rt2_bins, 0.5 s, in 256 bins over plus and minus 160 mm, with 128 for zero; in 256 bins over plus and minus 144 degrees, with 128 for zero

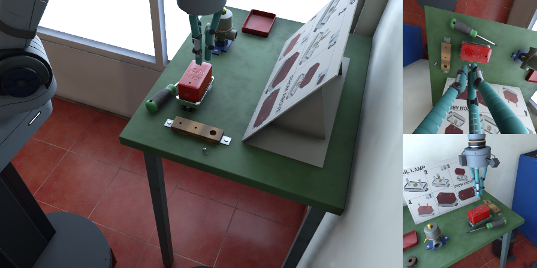R 418 387 155, 0 4 -100, -79 61 2, 12. Camera 660 -262 706, -22 60 -77, 93 36 1

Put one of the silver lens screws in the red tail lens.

0 114 168 123 128 126 168 236
